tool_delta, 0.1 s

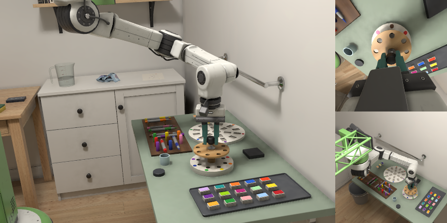R 124 473 1085, 0 100 0, 99 0 -16, 26. Base. Camera 1334, -2 32 95, 100 5 0

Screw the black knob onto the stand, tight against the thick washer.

R501501501500500500474
